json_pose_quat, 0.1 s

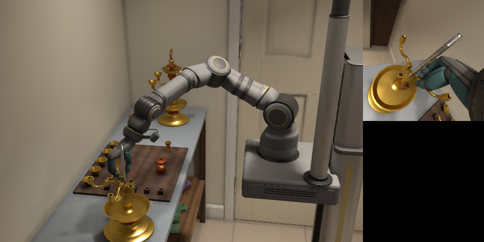R 534 312 189, -7 8 -99, 83 56 -1, 6, tips 13 30 104, 17 49 105, 4 47 105. Base. Camera 146 1336 857, 17 -89 -42, -98 -18 -2
{"arm": {"position": [0.534, 0.312, 0.189], "rotation": [0.047, -0.470, -0.881, -0.017], "gripper": 0.006, "thumb": [0.013, 0.030, 0.104], "index": [0.017, 0.049, 0.105], "middle": [0.004, 0.047, 0.105]}, "base": [0.000, 0.000, 0.000]}

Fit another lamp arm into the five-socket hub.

{"arm": {"position": [0.537, 0.314, 0.188], "rotation": [0.048, -0.408, -0.911, -0.014], "gripper": 0.000, "thumb": [0.013, 0.039, 0.102], "index": [0.017, 0.043, 0.103], "middle": [0.004, 0.044, 0.104]}}
